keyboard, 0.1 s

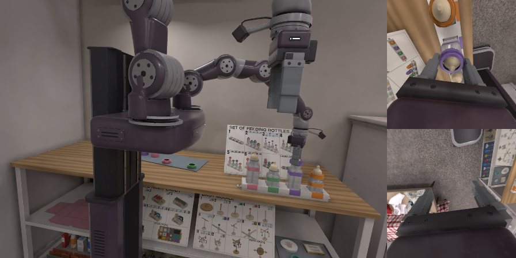R 167 15 404, 0 100 0, 18 0 98, 94. L 496 291 939, 0 100 0, -56 0 -83, 57. Base. Camera 455, 1 17 98, 100 -5 0

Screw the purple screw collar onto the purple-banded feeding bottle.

L> x10
